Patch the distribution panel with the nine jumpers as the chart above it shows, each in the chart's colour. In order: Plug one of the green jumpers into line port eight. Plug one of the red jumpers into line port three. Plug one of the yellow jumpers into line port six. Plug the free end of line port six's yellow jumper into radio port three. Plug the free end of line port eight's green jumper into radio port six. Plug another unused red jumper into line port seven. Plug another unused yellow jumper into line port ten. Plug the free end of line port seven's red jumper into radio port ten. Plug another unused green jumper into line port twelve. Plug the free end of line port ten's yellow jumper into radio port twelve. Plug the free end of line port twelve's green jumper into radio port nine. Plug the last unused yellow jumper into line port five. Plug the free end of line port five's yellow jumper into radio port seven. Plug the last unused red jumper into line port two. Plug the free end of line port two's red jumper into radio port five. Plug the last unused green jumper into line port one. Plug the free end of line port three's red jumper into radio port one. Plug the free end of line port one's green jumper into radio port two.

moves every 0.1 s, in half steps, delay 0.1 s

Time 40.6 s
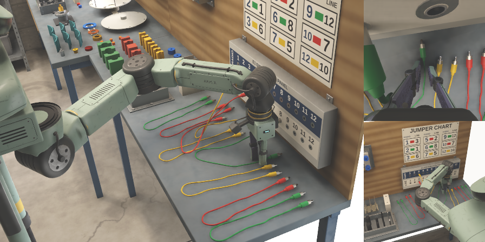C534 R539706496503600501524501403017e458654538

hold
hold
hold
hold
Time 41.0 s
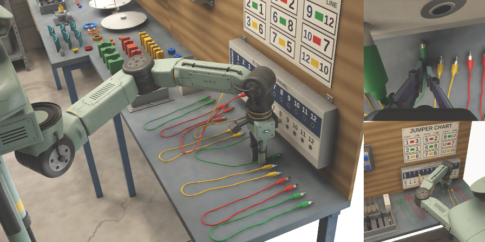C534 R539706497503600501524500403003e458654538

hold
hold
hold
hold
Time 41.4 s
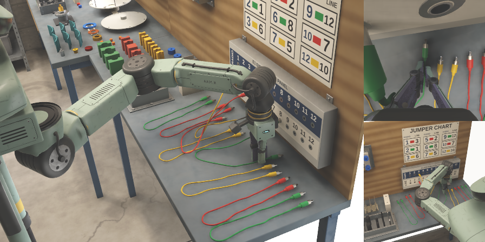C534 R539706497503600501524500403002e458654538

hold
hold
R487496493
R473488490
R461488487e477488516
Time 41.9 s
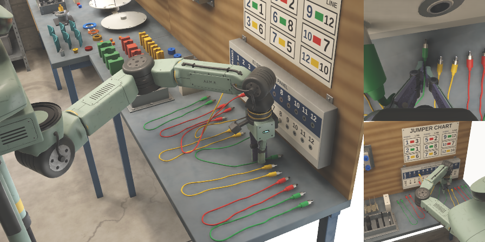C534 R538706496504600501524500403002e456654539

R459494487
R459500487
R461502489500500502515
R474502494
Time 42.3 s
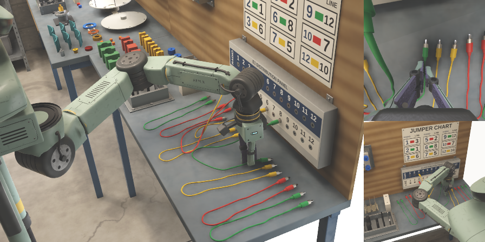C534 R529705493504600501524500403002e451653543

R490500497
hold
hold
hold
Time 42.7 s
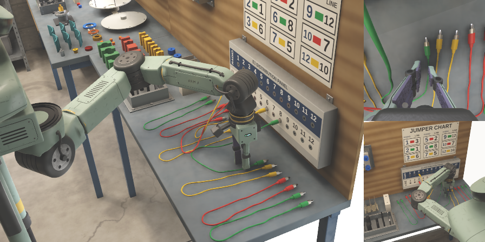C534 R527705493503600501524500403018e451653543

R500498500
R500488500
R500476500
R500480500
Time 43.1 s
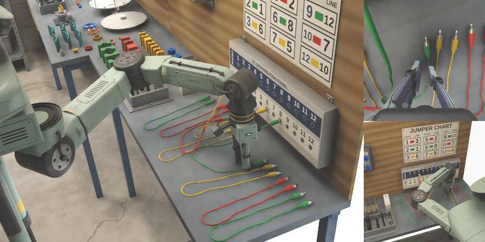C534 R527703493503600501524500403018e451652543

hold
hold
R518498500502494494500
R536498501503486488500e511492491
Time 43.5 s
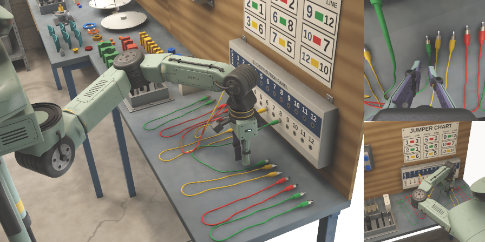C534 R527701493503600501524500403018e451651542

R546500502503484486500e513492489
R542502502505484486500e513494489
R526502500503490490500e509496493
hold
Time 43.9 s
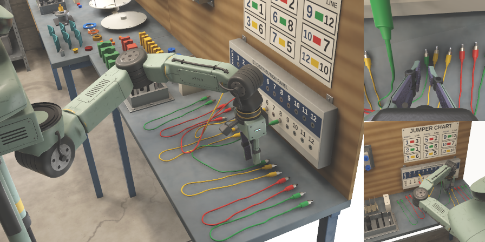C534 R536701493512599505534500406018e454650540

R502500502
hold
R500502500500498500500
R500512500500494500500
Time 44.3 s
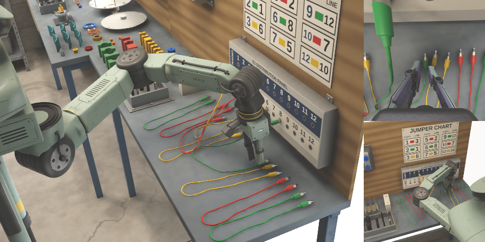C534 R536701493513599505536500407018e454650540

R498522498500492500500
R500524498
R500518500
hold
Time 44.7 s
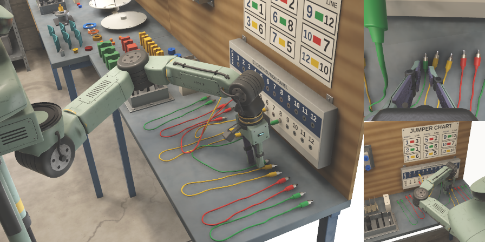C534 R536705493513599505539500408018e454652540

hold
R500506500500500500482
hold
hold
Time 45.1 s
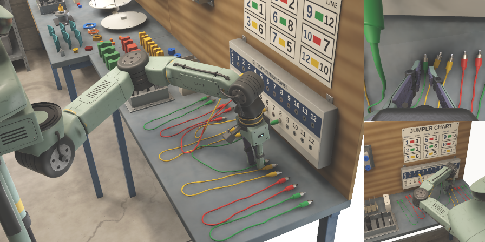C534 R536705493513599505539500408016e454652540

hold
R500504498
hold
hold
